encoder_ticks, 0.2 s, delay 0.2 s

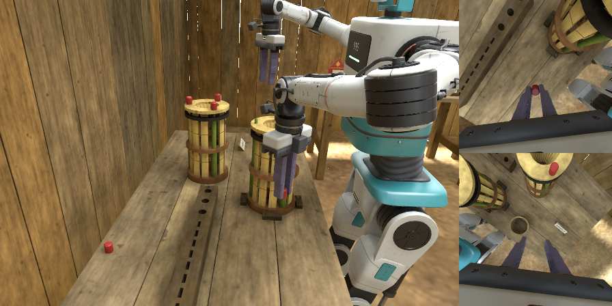R joints 117 69 -99 118 106 -100 19, 372 -312 348, 0 0 -100, 51 -86 1, 50. L joints 93 60 -106 131 82 -79 28, 335 228 180, 0 0 -100, -68 -73 0, 21. Torso joints 391. Base. Camera 419 957 608, 7 -91 -41, -100 -8 2
3374,2835,927,3394,3251,912,2269,50,3102,2732,848,3536,2984,1149,2367,21,391,0,0,2048

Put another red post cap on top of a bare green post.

3374,2835,927,3393,3252,911,2268,50,3198,2596,920,3433,3139,1079,2386,12,390,0,0,2048
